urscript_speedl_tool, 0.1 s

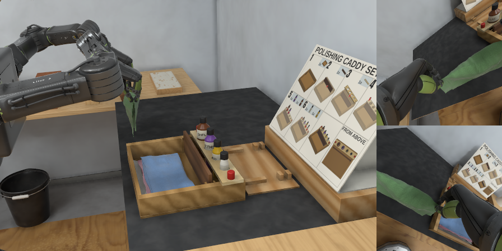R -206 404 1215, -1 100 6, 97 0 23, 0, tips 16 47 123, 16 61 125, 6 45 63, -10 43 56, -22 42 51. L -259 405 1417, 2 100 -6, -97 0 -25, 0, tips 16 -47 122, 16 -62 124, 7 -45 63, -10 -43 56, -22 -42 51. Base. Camera 591, -2 39 92, 100 5 0

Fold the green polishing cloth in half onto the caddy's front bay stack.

speedl(in_tool([0.031, 0.001, 0.032, 0.00, 0.00, 0.00]), a=5) # right
rq_move(255) # right
set_thumb([0.000, 0.000, 0.000]) # right
set_index([0.000, 0.000, 0.000]) # right
set_middle([0.000, 0.000, 0.000]) # right
set_ring([0.000, 0.000, 0.000]) # right
set_little([0.000, 0.000, 0.000]) # right
speedl(in_tool([-0.032, -0.001, 0.033, 0.00, 0.00, 0.00]), a=5) # left
rq_move(255) # left
set_thumb([0.000, 0.000, 0.000]) # left
set_index([0.000, 0.000, 0.000]) # left
set_middle([0.000, 0.000, 0.000]) # left
set_ring([0.000, 0.000, 0.000]) # left
set_little([0.000, 0.000, 0.000]) # left
set_base([0.000, 0.000, 0.00])
